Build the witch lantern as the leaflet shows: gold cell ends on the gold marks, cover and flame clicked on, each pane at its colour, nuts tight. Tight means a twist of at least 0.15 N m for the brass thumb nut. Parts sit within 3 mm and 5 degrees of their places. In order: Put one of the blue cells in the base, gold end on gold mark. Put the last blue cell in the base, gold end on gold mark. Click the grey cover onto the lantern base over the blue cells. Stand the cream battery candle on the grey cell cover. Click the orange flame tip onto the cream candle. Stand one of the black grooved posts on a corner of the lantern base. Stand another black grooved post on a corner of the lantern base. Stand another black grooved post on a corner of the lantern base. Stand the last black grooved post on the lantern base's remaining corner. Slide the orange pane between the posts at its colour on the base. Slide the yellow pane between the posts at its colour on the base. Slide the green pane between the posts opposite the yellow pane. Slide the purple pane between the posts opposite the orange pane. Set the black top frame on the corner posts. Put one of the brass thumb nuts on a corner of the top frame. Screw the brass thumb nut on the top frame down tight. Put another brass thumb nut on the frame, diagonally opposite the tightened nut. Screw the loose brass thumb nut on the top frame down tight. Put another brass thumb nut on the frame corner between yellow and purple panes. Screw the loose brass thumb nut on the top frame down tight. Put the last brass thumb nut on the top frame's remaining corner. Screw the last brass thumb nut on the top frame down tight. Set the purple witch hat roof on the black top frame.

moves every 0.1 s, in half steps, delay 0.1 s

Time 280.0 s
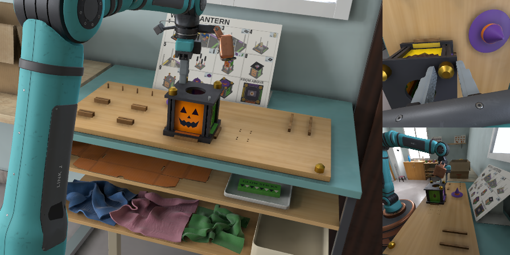C526 R500615562500600499502501600034

R499498499500352500500
R499498499500352500500
R500498497500352500500
R500498497500354500500
R500496497500354500500
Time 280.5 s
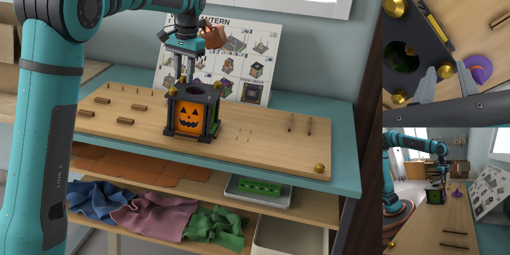C526 R500615562501600499415501553034

R499496499500354500500
R499498499499354501500
R499498499499354501500
R501498499499354501500
R501498499500354503500
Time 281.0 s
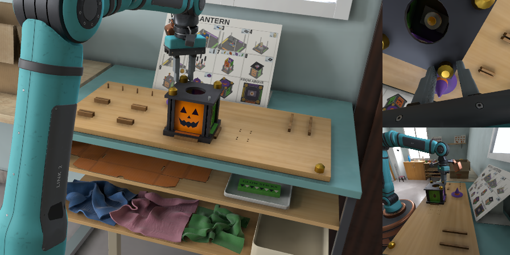C526 R500615562501600499411501455034

R500498497499352501500
R499498499499352501500
R499498499499352501500
R499496499499354501500
R499498499499354501500
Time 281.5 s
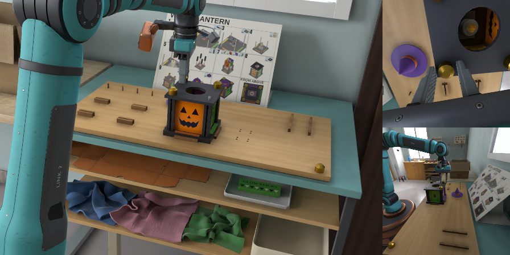C526 R500615562501600500493500400034

R499496499500354500500
R499498499500364500500
R499498499500404500500
R499498499499448499500
hold
